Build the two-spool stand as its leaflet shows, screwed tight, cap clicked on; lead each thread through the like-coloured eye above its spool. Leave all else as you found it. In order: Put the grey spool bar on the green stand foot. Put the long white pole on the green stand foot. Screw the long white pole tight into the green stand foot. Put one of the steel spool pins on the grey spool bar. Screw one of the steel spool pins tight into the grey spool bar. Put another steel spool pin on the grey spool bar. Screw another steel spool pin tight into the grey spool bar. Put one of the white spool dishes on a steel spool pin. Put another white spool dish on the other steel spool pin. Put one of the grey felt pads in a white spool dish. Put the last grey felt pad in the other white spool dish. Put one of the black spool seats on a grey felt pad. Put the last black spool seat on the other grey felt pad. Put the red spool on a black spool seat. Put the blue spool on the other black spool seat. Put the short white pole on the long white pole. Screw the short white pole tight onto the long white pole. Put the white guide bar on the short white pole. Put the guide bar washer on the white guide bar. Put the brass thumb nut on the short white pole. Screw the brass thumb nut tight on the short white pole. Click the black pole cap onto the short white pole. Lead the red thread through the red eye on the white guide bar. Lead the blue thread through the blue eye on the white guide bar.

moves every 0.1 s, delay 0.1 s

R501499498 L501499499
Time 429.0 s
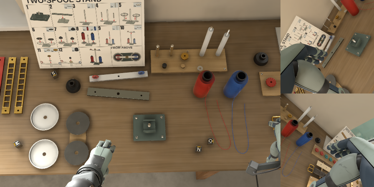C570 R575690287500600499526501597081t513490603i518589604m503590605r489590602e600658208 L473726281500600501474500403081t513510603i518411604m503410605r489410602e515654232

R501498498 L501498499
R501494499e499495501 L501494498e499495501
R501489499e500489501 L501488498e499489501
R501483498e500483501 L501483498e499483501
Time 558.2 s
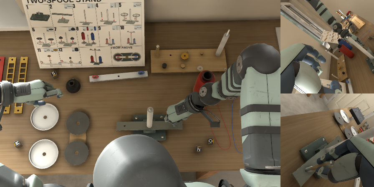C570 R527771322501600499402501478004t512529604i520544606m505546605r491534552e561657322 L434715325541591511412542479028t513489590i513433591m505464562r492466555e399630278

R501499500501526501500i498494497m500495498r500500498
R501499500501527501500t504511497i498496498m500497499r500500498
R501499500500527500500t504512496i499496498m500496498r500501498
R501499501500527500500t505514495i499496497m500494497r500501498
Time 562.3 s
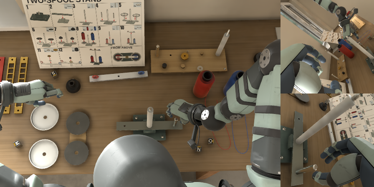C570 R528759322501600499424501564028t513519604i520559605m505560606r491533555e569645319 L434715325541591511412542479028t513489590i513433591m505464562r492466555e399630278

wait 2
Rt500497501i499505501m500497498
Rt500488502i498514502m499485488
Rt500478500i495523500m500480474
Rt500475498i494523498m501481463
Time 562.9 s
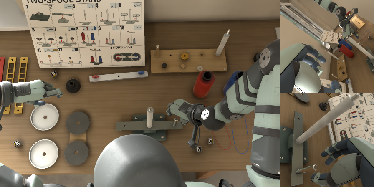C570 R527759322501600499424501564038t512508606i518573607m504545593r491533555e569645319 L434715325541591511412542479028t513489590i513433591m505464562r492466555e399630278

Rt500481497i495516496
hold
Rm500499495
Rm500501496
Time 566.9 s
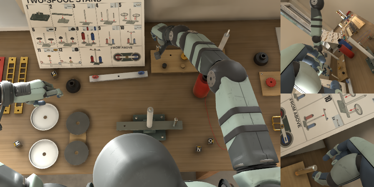C570 R513766397500600499448501585016t513519604i513559605m505537562r491533555e549676322 L434715325541591511412542479028t513489590i513433591m505464562r492466555e399630278

hold
R501505498
R502510498
R502513498
R502513499
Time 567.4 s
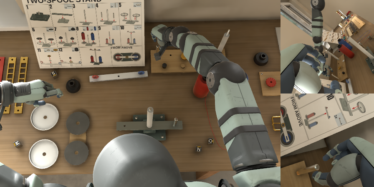C570 R513768396500600499448501585016t513519604i513559605m505537562r491533555e549679322 L434715325541591511412542479028t513489590i513433591m505464562r492466555e399630278

R502513498
R502511498
hold
R501501498
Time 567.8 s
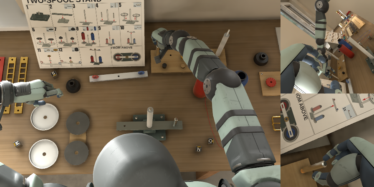C570 R514774397500600499448501585016t513519604i513559605m505537562r491533555e548686321 L434715325541591511412542479028t513489590i513433591m505464562r492466555e399630278

hold
Rt500503500i500497500
Rt500505500i500496500
Ri500496500
Rt500504500i500496500
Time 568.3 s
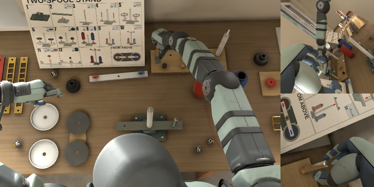C570 R513775397500600499448501585013t513521604i513557605m505537562r491533555e548687320 L434715325541591511412542479028t513489590i513433591m505464562r492466555e399630278

Rt500504500i500496500
Rt500504500i500496500
Rt499504500i500496500
Rt499504500i500495500
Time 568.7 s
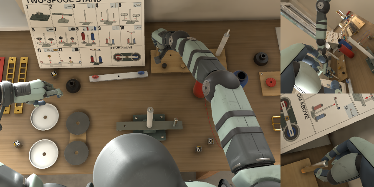C570 R514775397500600499448501585005t513527604i513552605m505537562r491533555e548687320 L434715325541591511412542479028t513489590i513433591m505464562r492466555e399630278

Rt500504500i501495500
Ri500499500
Rt501504499i501496499
Rt501508497i501492497m500500498r500501498
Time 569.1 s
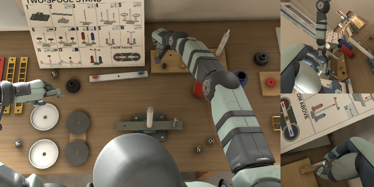C570 R514775397500600499448501585002t512529605i513550606m505537562r491533555e548687320 L434715325541591511412542479028t513489590i513433591m505464562r492466555e399630278

Rt501511496i502488495m500500497r500500497
hold
Rt501512496i502488496m500500497r500500498
Rr500500498
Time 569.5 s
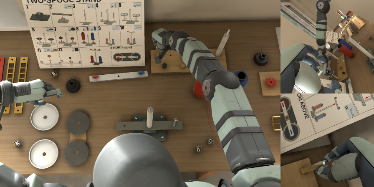C570 R514775397500600499448501585000t513530604i513548605m505537559r491534552e548687320 L434715325541591511412542479028t513489590i513433591m505464562r492466555e399630278

Rm500500497r500500498
Rt501513496r500500498
Rm500500497r500500498
R501493498i502488495r500501498
R501483498m500500498r500501498
R499476491500501500500m500500498
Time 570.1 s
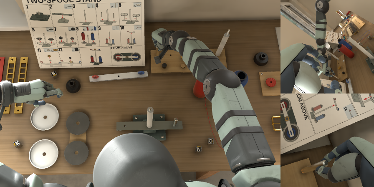C570 R513773397500600499448501585000t513530604i513548605m506537555r491534549e548685321 L434715325541591511412542479028t513489590i513433591m505464562r492466555e399630278

R494475478500502500500
R486478465500503500500m500501498r500501499
R477484457500504500500e493460497
R469491454500504500500e486473495
